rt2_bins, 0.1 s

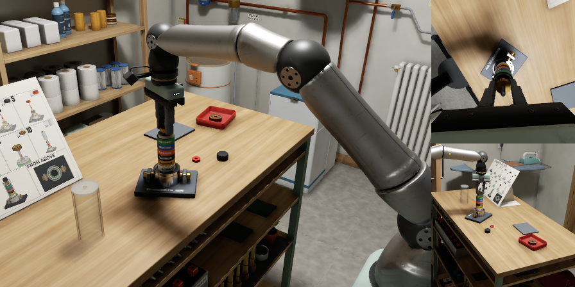R 676 25 179, 0 1 -100, 95 -30 0, 29. Camera 14 778 651, 49 -74 -46, -82 -57 3

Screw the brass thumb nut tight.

0 128 128 128 128 128 87 255
